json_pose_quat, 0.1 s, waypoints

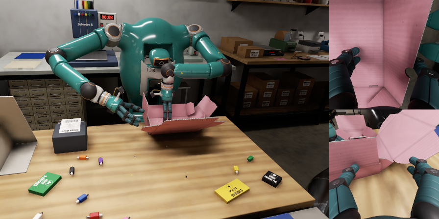R 488 -167 99, 33 85 -41, 94 -32 8, 113, tips 0 -67 144, 12 63 146, -12 63 146. L 339 -7 20, -2 -1 -100, -100 9 2, 110, tips 0 64 146, 12 -63 147, -12 -64 147. Base. Camera 1390 -321 564, -87 26 -43, 26 96 5
{"right": {"position": [0.488, -0.167, 0.099], "rotation": [0.287, -0.669, -0.506, -0.462], "gripper": 0.113, "thumb": [0.000, -0.067, 0.144], "index": [0.012, 0.063, 0.146], "middle": [-0.012, 0.063, 0.146]}, "left": {"position": [0.339, -0.007, 0.020], "rotation": [0.009, 0.674, -0.739, -0.004], "gripper": 0.110, "thumb": [0.000, 0.064, 0.146], "index": [0.012, -0.063, 0.147], "middle": [-0.012, -0.064, 0.147]}, "base": [0.000, 0.000, 0.000]}

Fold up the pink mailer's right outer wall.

{"right": {"position": [0.496, -0.161, 0.063], "rotation": [0.392, -0.716, -0.464, -0.344], "gripper": 0.109, "thumb": [0.000, -0.063, 0.145]}, "left": {"position": [0.339, -0.006, 0.012], "rotation": [0.021, 0.673, -0.739, -0.022], "gripper": 0.111, "thumb": [0.000, 0.064, 0.145], "index": [0.012, -0.065, 0.147], "middle": [-0.012, -0.062, 0.147]}}
